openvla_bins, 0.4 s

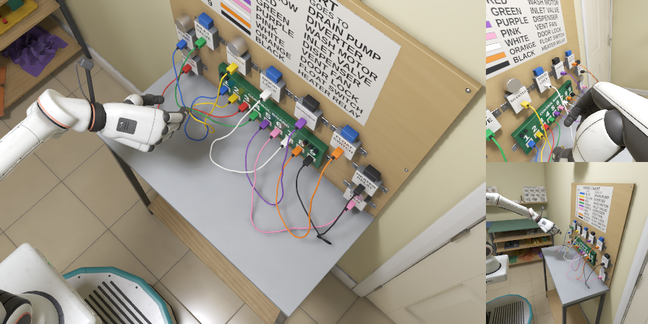R -178 -138 1235, 35 -30 89, 88 43 -20, 27, tips 21 33 176, 21 100 178, 9 62 105, -14 57 94, -30 56 85. Base. Camera 1368, -1 -38 -92

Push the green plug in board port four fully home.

done
